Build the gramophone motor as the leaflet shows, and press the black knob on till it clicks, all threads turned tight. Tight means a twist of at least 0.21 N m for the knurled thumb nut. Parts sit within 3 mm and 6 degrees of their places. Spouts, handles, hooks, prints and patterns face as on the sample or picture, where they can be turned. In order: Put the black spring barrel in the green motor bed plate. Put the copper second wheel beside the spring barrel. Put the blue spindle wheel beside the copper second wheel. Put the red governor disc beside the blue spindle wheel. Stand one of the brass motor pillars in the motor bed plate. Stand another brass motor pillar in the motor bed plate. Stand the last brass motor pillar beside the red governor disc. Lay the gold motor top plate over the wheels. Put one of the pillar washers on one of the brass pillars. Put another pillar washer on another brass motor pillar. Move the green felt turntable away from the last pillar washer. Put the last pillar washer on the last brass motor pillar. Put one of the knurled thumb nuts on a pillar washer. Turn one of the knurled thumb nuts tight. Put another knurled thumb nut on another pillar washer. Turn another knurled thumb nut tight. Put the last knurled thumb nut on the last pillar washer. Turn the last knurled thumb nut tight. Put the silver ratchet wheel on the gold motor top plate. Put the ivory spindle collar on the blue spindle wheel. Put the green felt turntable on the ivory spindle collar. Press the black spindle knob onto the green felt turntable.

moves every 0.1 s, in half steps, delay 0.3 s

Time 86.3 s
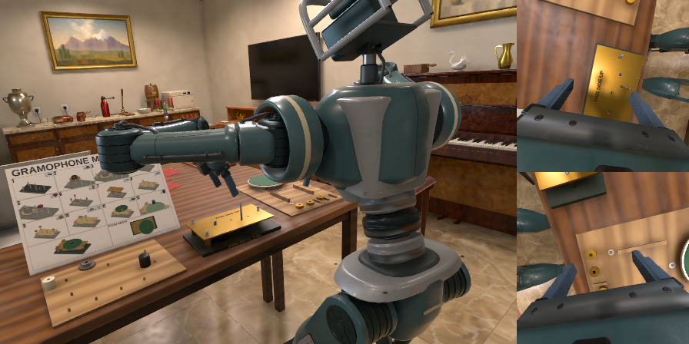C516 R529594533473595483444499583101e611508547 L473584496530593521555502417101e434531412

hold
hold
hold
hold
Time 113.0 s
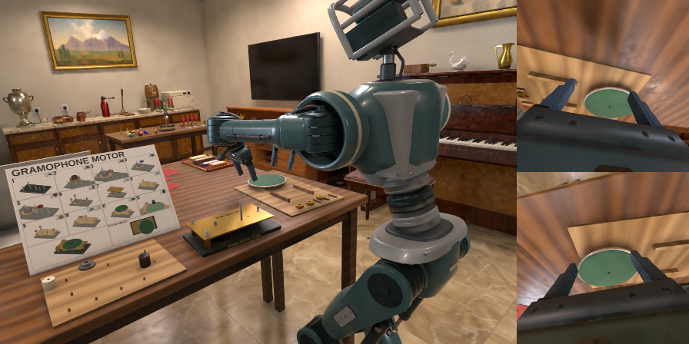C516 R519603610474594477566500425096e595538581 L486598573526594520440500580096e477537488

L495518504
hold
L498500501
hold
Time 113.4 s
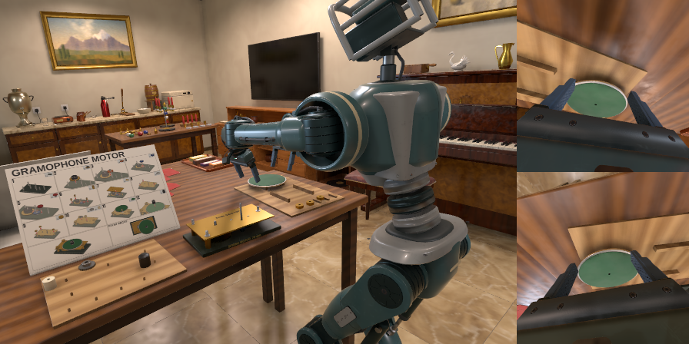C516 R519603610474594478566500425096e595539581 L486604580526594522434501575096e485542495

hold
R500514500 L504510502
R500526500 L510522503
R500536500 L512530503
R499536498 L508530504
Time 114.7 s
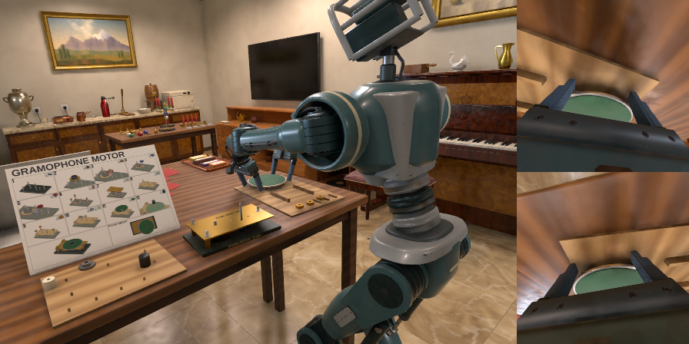C516 R518615608474594478566500425096e592545579 L489613582526594522434500575096e490547498

L505500504
L505500504502498499500
hold
hold
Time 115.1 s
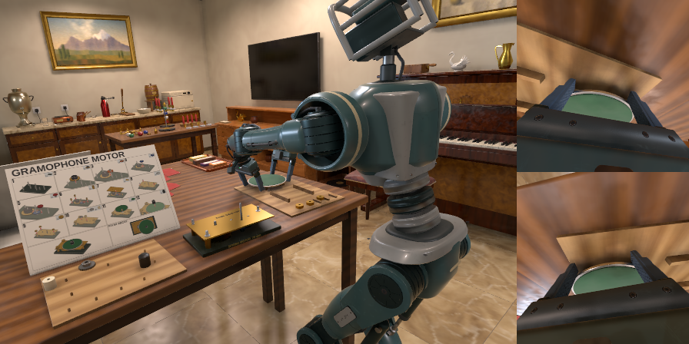C516 R517615608475594478566500425096e591545579 L490613583526594522434500575096e491547499

R496490495 L504490502
R498478494 L506478501
R502466486 L511466492
R510464473498498501500 L521464477502498499500
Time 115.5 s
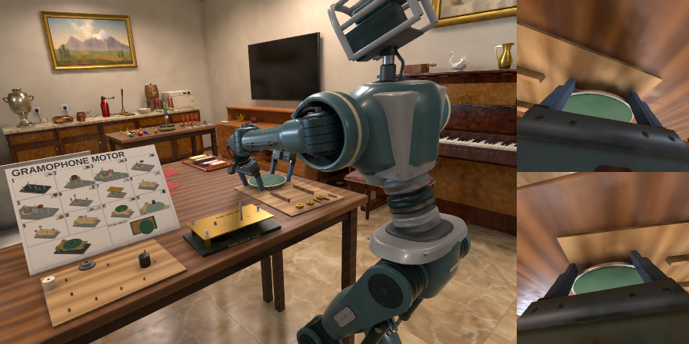C516 R517615608475594478566500425096e592545579 L490613583526594522434500575096e490547498

R523474456498494501500e555468524 L537474458502494499500e438468446
R534488441498492501500 L548486440502492499500e434468437
R541496428498490501500 L558494428502492499500e440476435
R545498423498490501500 L562496422500492497500e451478439
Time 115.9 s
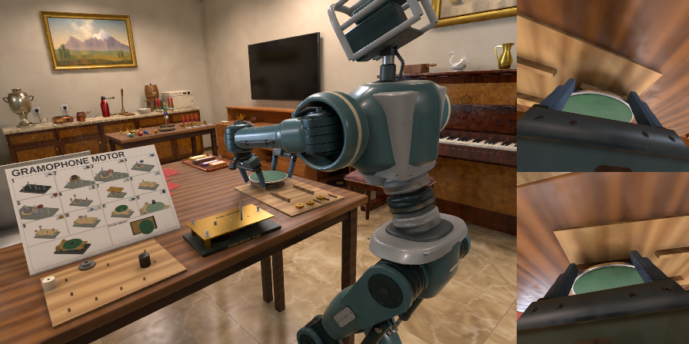C516 R520609603475594478567500426096e599540582 L493607578525594523432500574096e481542491

R547498421498488501500 L563496420500490497500e460476445
R545498420498488501500 L564496418500490497500e467474452
R536498434497490500500 L553498434500492497500
R525498452497494500500 L539498454
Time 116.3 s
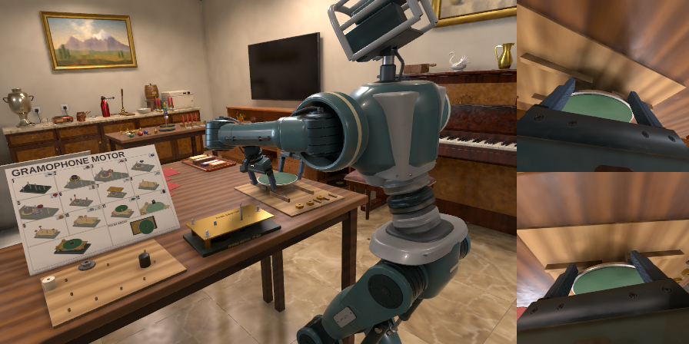C516 R530609589476594476572501430096e613536586 L505607562523594525427500569096e470537479

R515496467498496501500 L527494473500498497500
R515498469498496501500e511498502 L534496475502500496500e501462502
R512498469498494501500e510492500 L531496475e520396520
R509504471 L523502478502500499500e540374538
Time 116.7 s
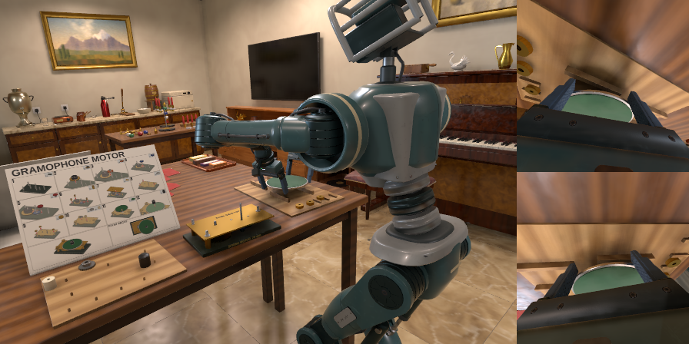C516 R536609579478594475575500434096e620535587 L512607551522594525424500565096e467534473

R505514476 L515512484502498499500e547404540
R501522484498498501500 L510520493e535450531
R497524490 L506524498502500499500
R495520494 L504520502
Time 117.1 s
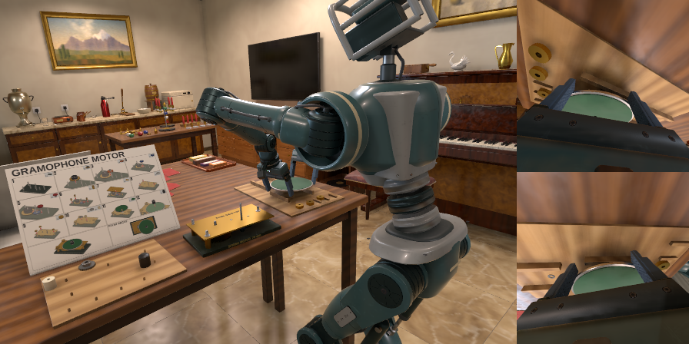C516 R539611575478594474577500436096e622534587 L516609546522594526423500564096e473514479

R496514495 L502514503
R496508495
hold
L505498504
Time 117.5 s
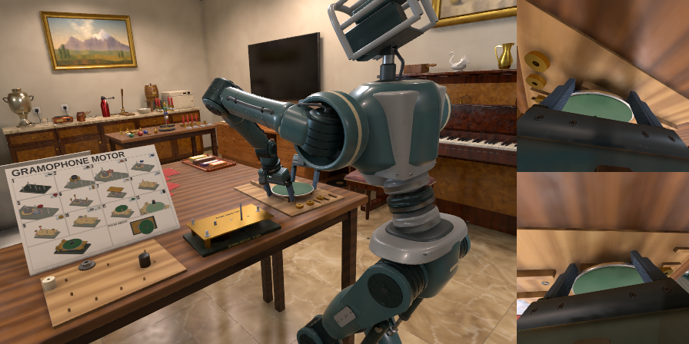C516 R539615574479594474577500436096e622536587 L516613545522594526423500563096e475513481

hold
R498502497498500501505 L505498504502500499505
R500502500 L502498499
R505502504 L495498494
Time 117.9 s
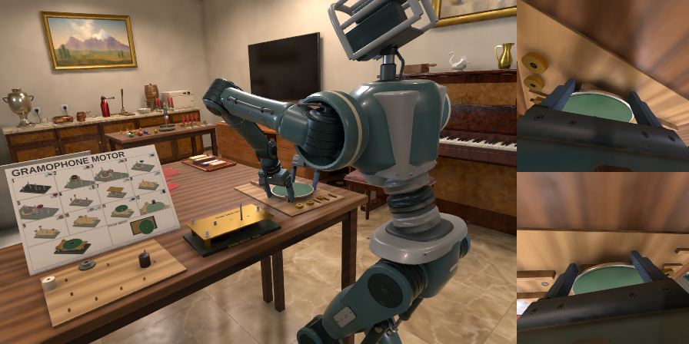C516 R539615574478594474577500436096e622537587 L516614545521594526423500563096e476513482

R510500510 L490500490
R511498512 L492496489
R510482510 L494482492
R505464506 L494464495
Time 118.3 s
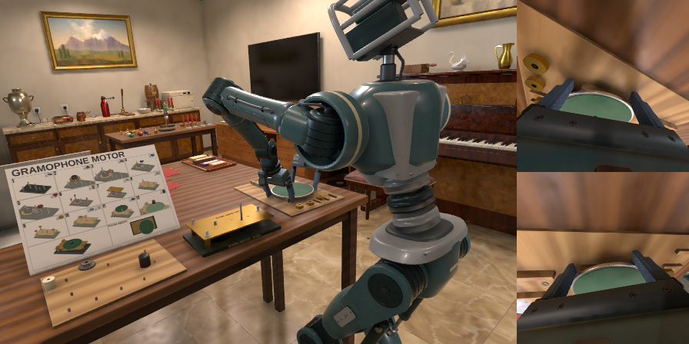C516 R540615575478594474577501436101e623537587 L515613545522594527423500563101e475512481

R501448502 L498450497
R500442500 L499442498
R500450500 L499448498e500472480
R501462502 L499462498
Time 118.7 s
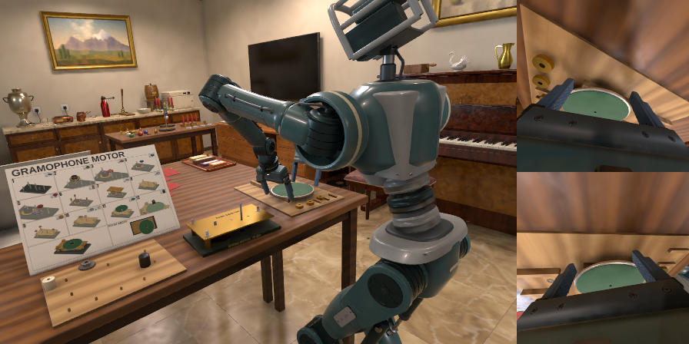C516 R541609576478594474577500436101e625534587 L514607543522594527423500564101e474509477

R502478499 L500480500
hold
R500500500
hold
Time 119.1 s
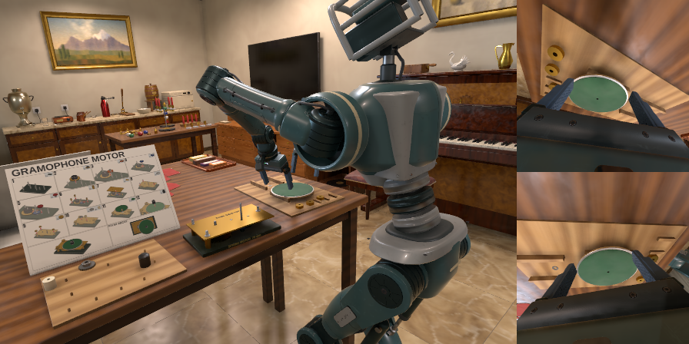C516 R541600576478594474577500436101e627531587 L514598543522594527423500564101e473505473

hold
hold
hold
R498500501
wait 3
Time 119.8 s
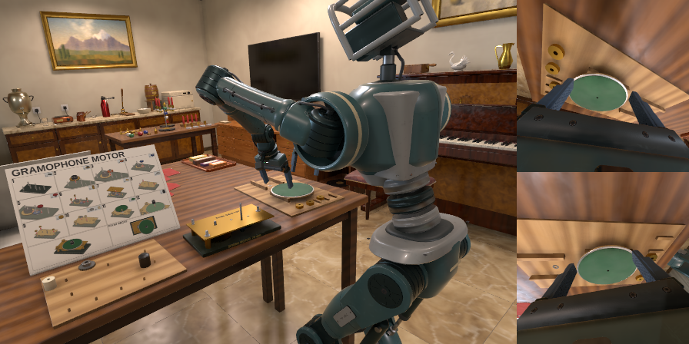C516 R541600576478594474577500436101e627531587 L514598543522594527423500564101e473505473

B501500497
B504502485
B508505467
B511509450
B512510443
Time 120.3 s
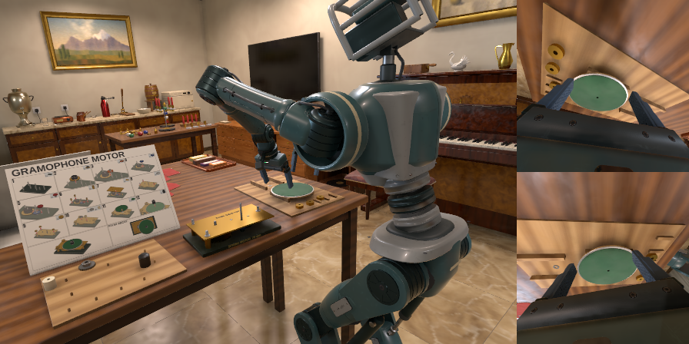C516 R542600577477594474576500435101e628531587 L515598544522594527424500565101e473505475

B512509446
B510507458
B505504476
R500500500 L500500500
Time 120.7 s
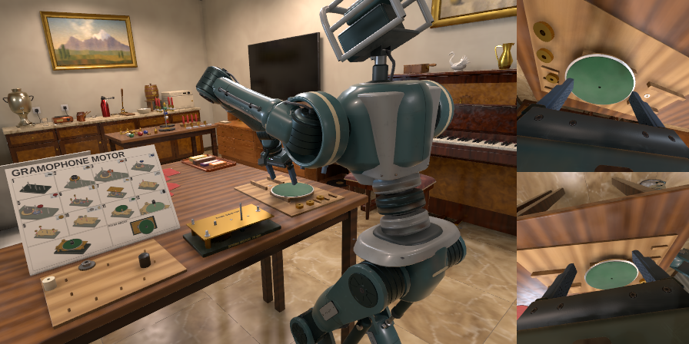C516 R554600585474594478565500424101e640531581 L522598556526594523434500576101e470505494

hold
hold
hold
hold
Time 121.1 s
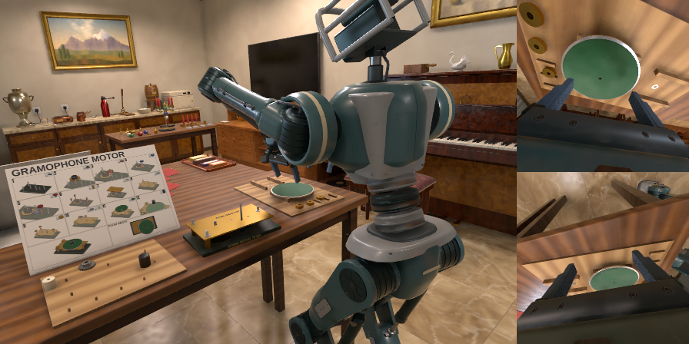C516 R558600586473594479562500422101e643531579 L525598559527594522438500578101e470505499

R503498500 L499500501500504500497
R514494496501496499500 L493502510502518504500
R528490493504492498500 L488506522503538508497
R553480486505484497500 L481510534504564514500
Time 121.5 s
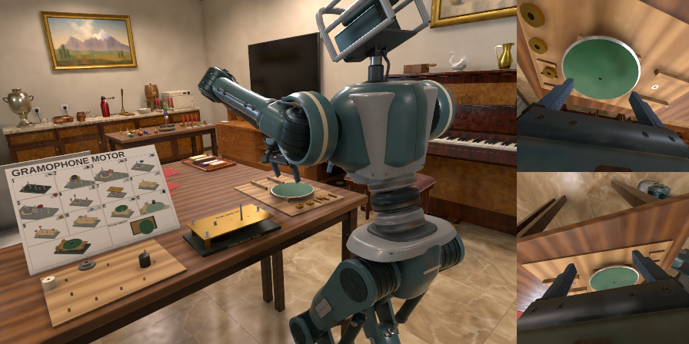C516 R558600586473594479562500422101e644531579 L525598559527594522438500579098e470505499

R574472480508478494500 L474512544505582518497
R589466478511474494500 L473512548505592521500e517548534
R596464476511472494500 L472512550505594521497e529540539
R599464473511470494500 L470512551507594519500e535538542
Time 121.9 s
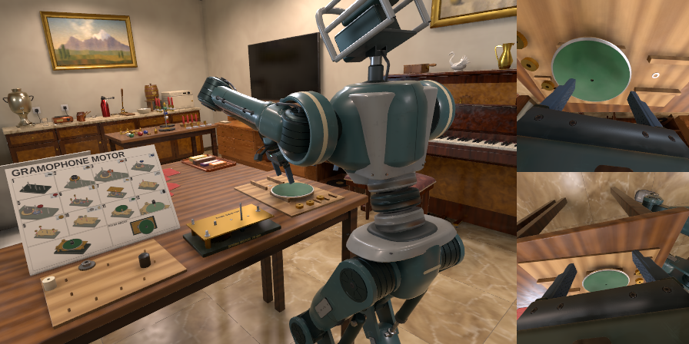C516 R568596584477595480570502428101e652529576 L521600566526596513475494597092e469514503

R598464475511470491500 L469512550507592519497e538534539
R599464473511470491500 L467512551507594519500e542532537
R598462475510470492500 L469512553507594519497e547532540
R598462475511470494500 L469518556507592519500e551530535
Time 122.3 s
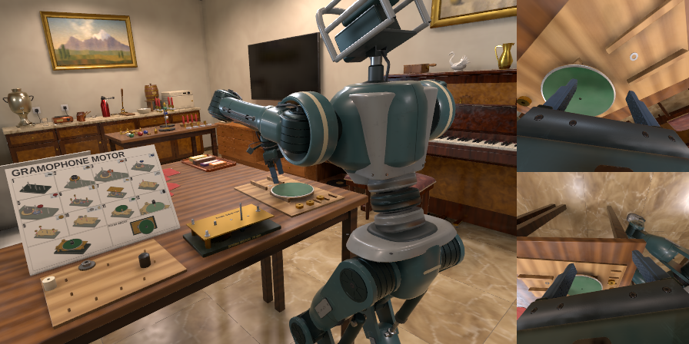C516 R588589579485598485583504445101e669526567 L515603576517598502542491590086e476523511

R599462476511470494500 L469524553507588519497
R599462476512472492500 L478528537505564515500
R598464475511472491500 L488530519503536508497
R592470475511470491500 L496522507502514504500
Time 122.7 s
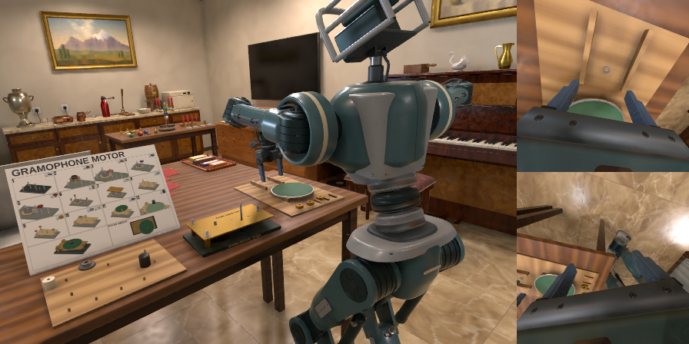C516 R609581574492599492593504464101e684529554 L508606587504600499589497545080e486530519

R582478480510472492500 L497508503501504501497
R556498488507482495500
R527518494 L500500500500500500497
R507518498
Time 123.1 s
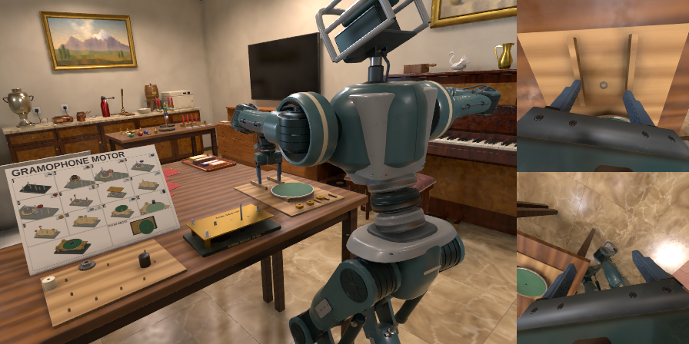C516 R628574569499600499599501484101e695535537 L507611590500600500595500530074e489533520

L500500500500500500497
hold
R500500500 L500500500500500500497
hold
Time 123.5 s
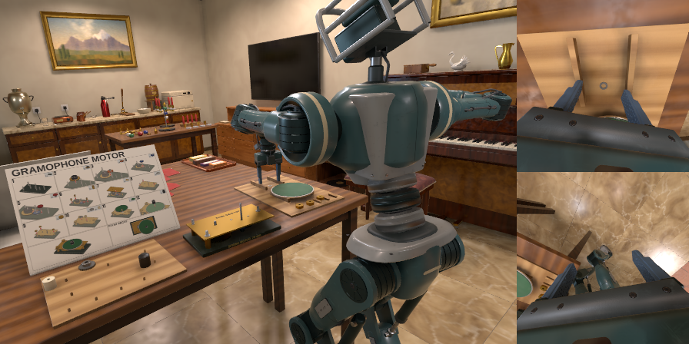C516 R631577568500600501599500487101e697537533 L507611590500600500596500530068e489533520

L500500500500500500497
L500504500
L501512501500500500497
L501518501
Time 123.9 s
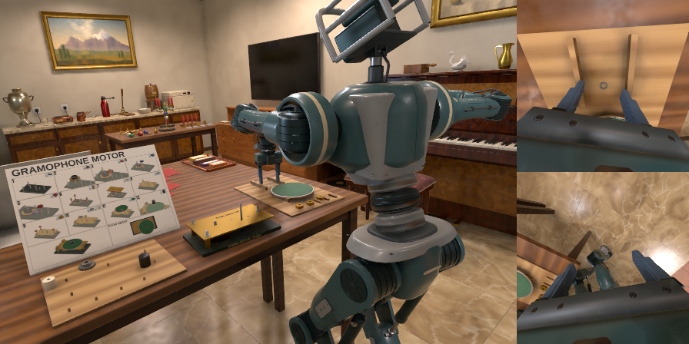C516 R631577568500600500599500487101e697537533 L507611590500600500596500530062e489533520

L503524503500500500497
L501530501
L504534501501500496497
L504534501
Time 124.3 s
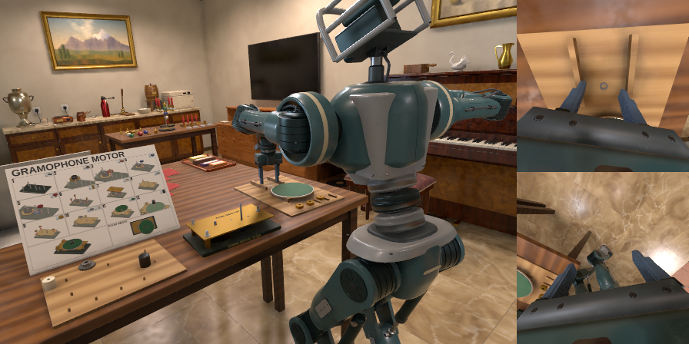C516 R631577568500600501599500487101e697537533 L507611590499600500595501530057e490534521

L506534503503502494497
hold
L510534504502502491497
hold
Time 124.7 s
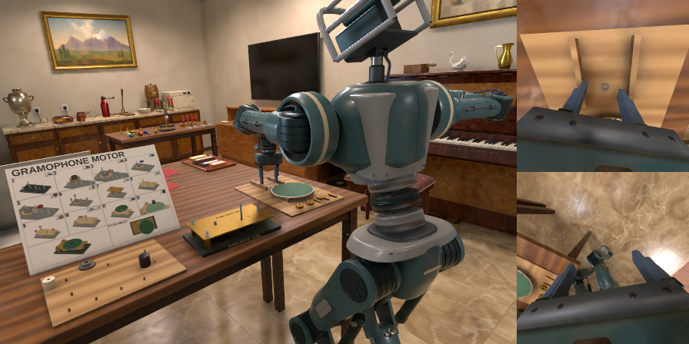C516 R631577568500600501599500487101e697537533 L506611590497600499595503530052e491534521

L510534504502502491497
hold
L513534504505502491497
hold
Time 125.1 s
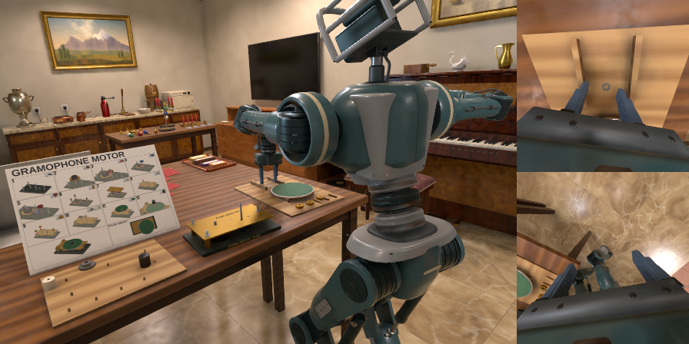C516 R631577568500600501599500487101e697537533 L506611590496600498595504530049e491535521

L514534505504502490497
hold
L516534506504502490497
hold
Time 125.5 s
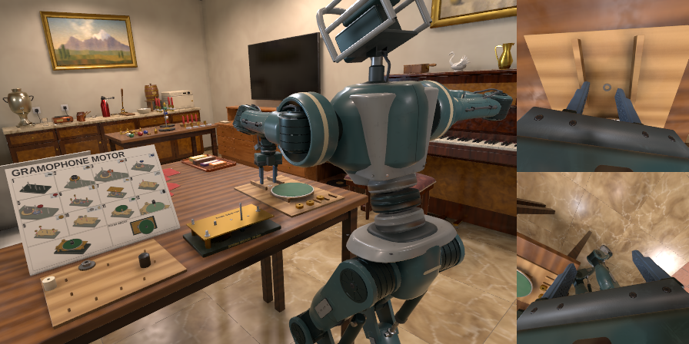C516 R631577568500600501599500487101e697537533 L505611589495600499595505530046e491534521

L516534506505502488497
hold
L517534505504502490497
hold
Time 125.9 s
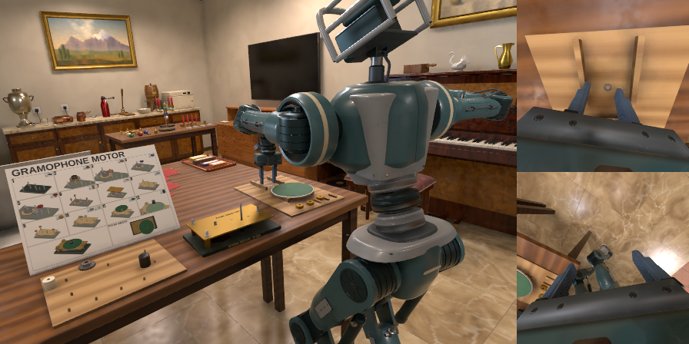C516 R631577568500600501599500487101e697537533 L505611589495600499595505530043e491535521

L506534500502500491497
hold
L504534498502500491497
L504536498501500493500
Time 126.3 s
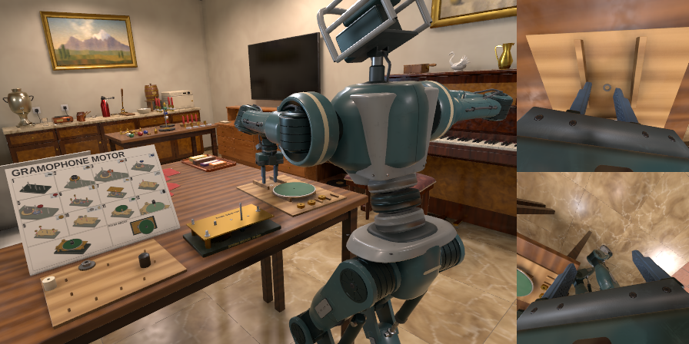C516 R632577568500600501599501487101e697537533 L507611590496600500595503530038e491535521

L507536498501500493497
hold
L508536500501500493497
hold
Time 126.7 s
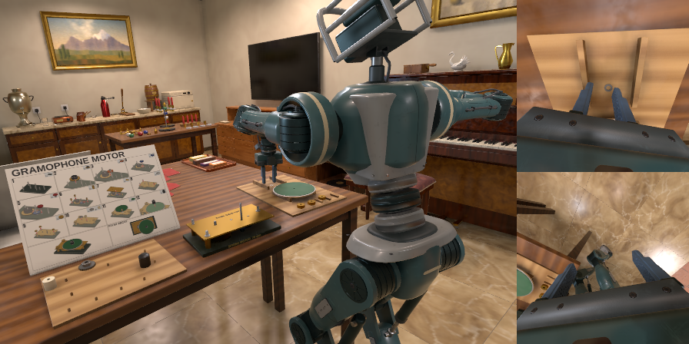C516 R632577568500600501599500487101e697537533 L506611590497600500595503530033e491535521

L511536499501500493497
hold
L511534499502500491497
hold
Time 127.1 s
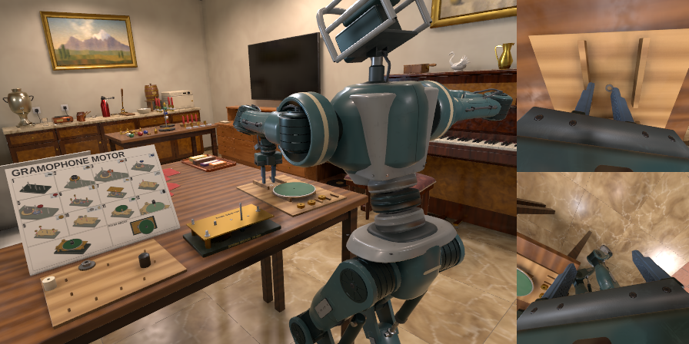C516 R631577568500600501599500487101e697537533 L506611590497600500595503530029e491535521

L513536501502500491497
hold
L516536501501500493497
hold
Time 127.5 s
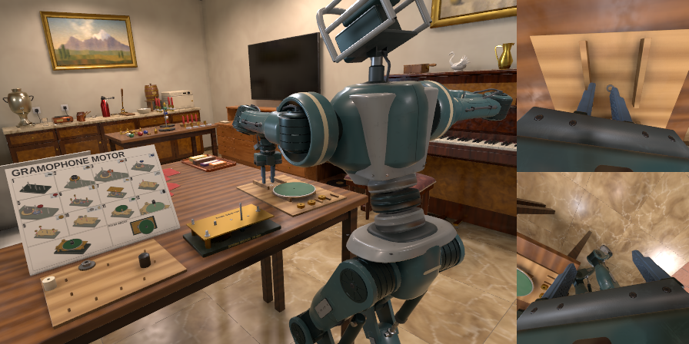C516 R631577568500600501599500487101e697537533 L505611590497600500595503530026e490535521

L517536502502500491497
hold
L517536502502502491497
hold
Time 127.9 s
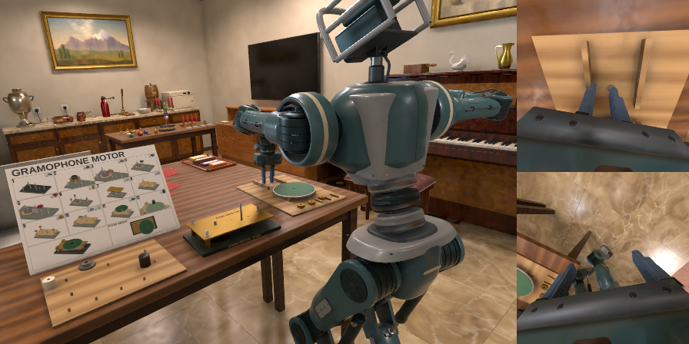C516 R631577568500600501599500487101e697537533 L505611590496600499595504530023e490535521

L520536502502500491497
hold
hold
L520536502501502490497
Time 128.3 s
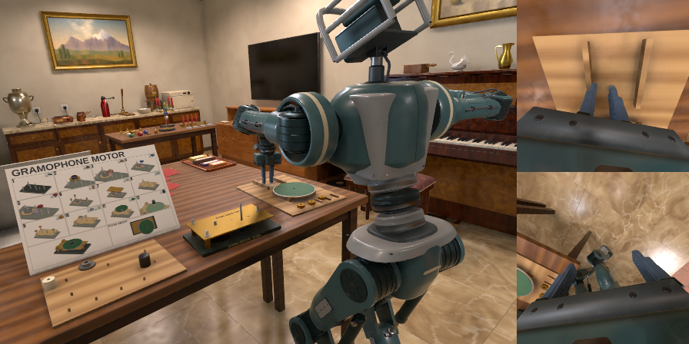C516 R631577568500600501599500487101e697537533 L505611590496600499595504530021e490535521

hold
L521536503502502491497
hold
L505536497501500493497
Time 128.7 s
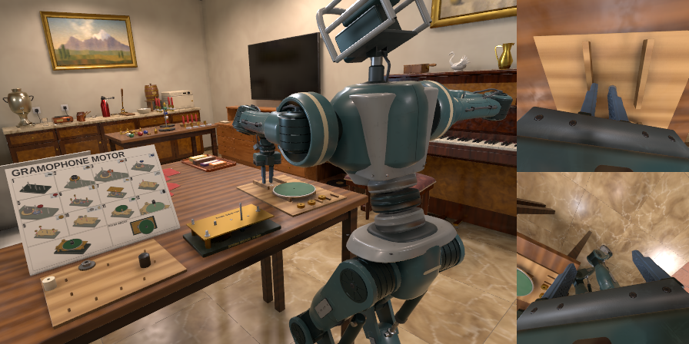C516 R631577568500600501599500487101e697537533 L505611590496600499595504530020e490535521

hold
hold
hold
hold
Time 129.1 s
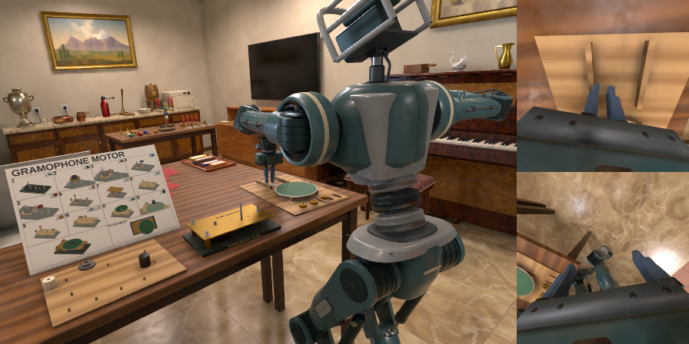C516 R632577568500600501599500487101e697537533 L507611591498600500595501530014e491535521

hold
L503520494
L500502492e487486494
L490474475500496497500
L478450456501494499500
L459452431501490499500
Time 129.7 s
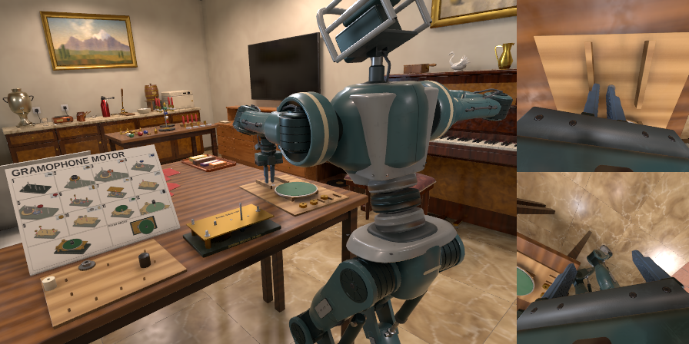C516 R631577568500600500599500487101e697537533 L507611591499600500596501530014e490534521

L449474414500488497500
L442488403499486499500e418462424
L442490400499486499500e428460419
L444490401499486499500
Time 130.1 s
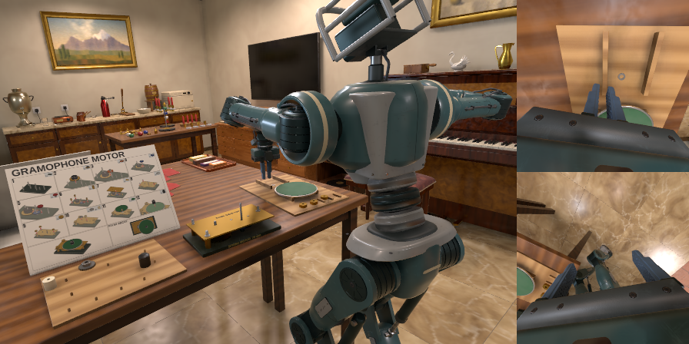C516 R631577568500600500599500487101e697536533 L501603580500600501594500535014e474524510

L442490403499486499500
L441492401499486501500
R500502500 L441492401499486501500
L442490400499486499500e452510392
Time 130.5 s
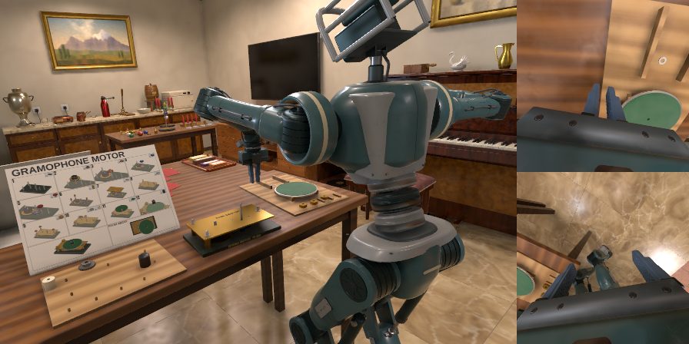C516 R631577568500600500599500487101e697537533 L489601559500600501590499544014e460517492

L444490401499486499500
L442490403499486499500e468524386
L444490404499486501500e476534379
L441490401499486501500e488532379
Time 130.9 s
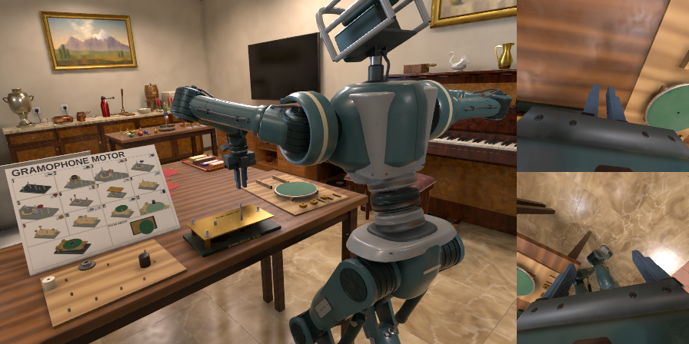C516 R631577568500600500599500487101e697537533 L477599538501600501585499553014e450518469

L441490401499486501500
L444492404499488499500
L442492403499486499500
L441490401499486501500
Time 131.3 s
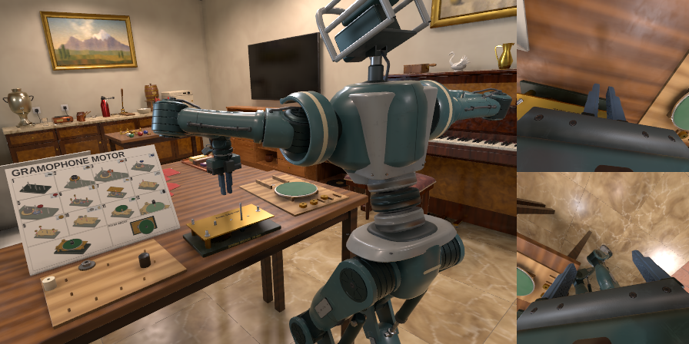C516 R631577568500600500599500487101e697537533 L464596518500600501579499561014e447524443

L441490401499486501500
L445494408499486501500
L449500416497488500500
L467516444497492500500
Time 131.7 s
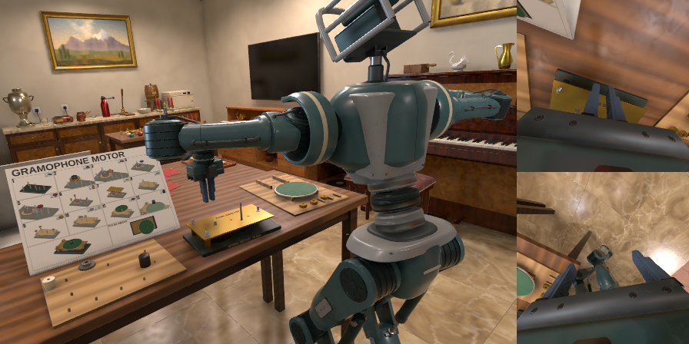C516 R631577568500600500599500487101e697537533 L452594497500600501573499568014e452534419

L483528474
L495522493500500500500
hold
hold
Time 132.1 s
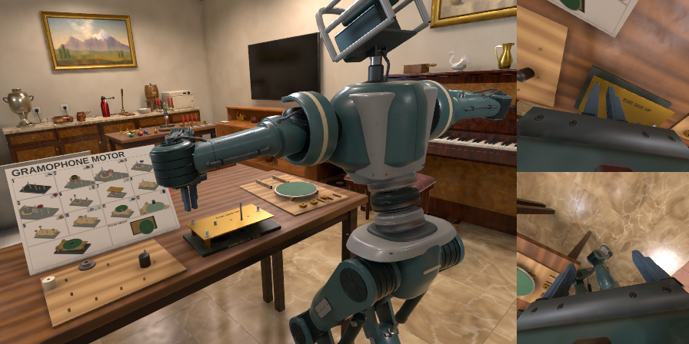C516 R631577568500600500599500487101e697537533 L444596483500600500568500574014e458540409

hold
L502484504
L506470511500500500516
L523474540500504500500
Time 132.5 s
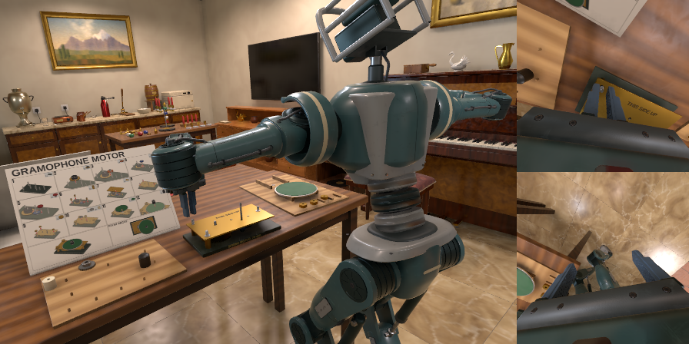C516 R631577568500600500599500487101e697537533 L443598482500600500568500573014e459540408

L542486567500510500500
L554500586500514500500
L559508593500514500500
L561512597500512500500
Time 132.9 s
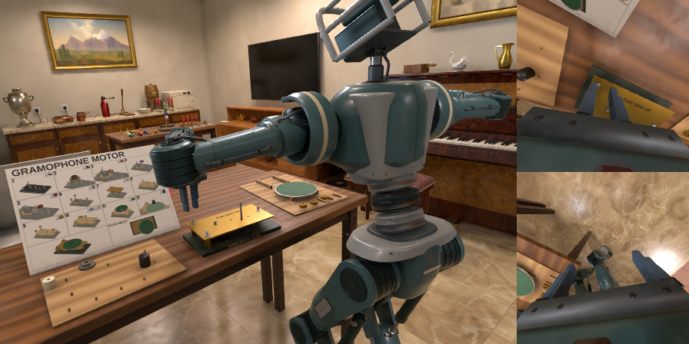C516 R631577568500600501599500487101e697537533 L447593488500600500569500572030e455536415

L561514597500512500500
L561514597501514499500e484462620
L561512597501514499500
L559510596503512500500
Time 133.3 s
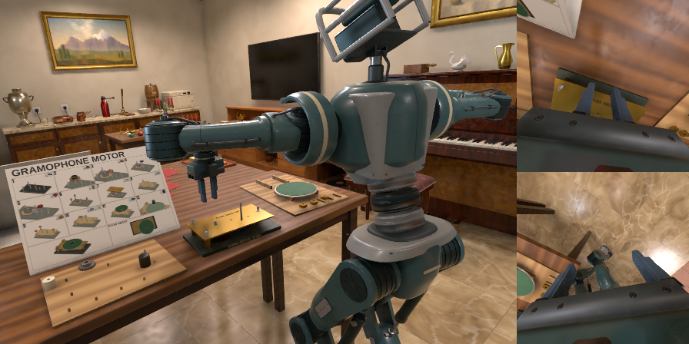C516 R631577568500600500599500487101e697537533 L459595507500600500576501565030e447528437

L560512594500512500500
L559512596500514500500
L559512596503514500500e529494612
L559514596503514500500
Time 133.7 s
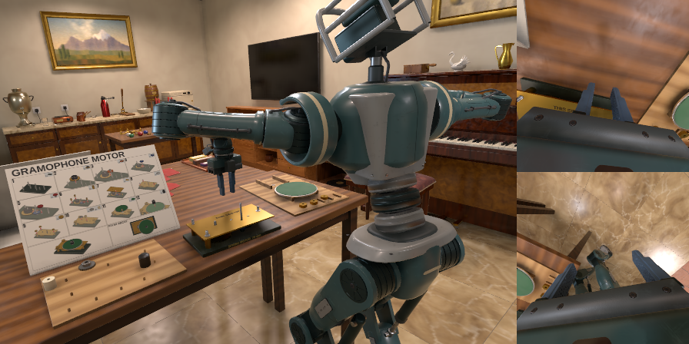C516 R631577568500600500599500487101e697537533 L472597527500600500582500558030e447523462

L559512596500514500500
L559512596500512500500
L558512595503512500500
L559512593503514500500e561516587
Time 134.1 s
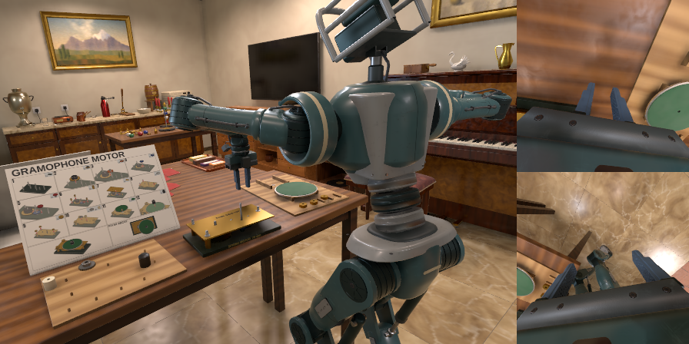C516 R631577568500600501599500487101e697537533 L484600547500600500587500549030e455523486

L559512596501514501500e573514587
L558512597501514501500
L558514595500514500500
L554516589500512500500
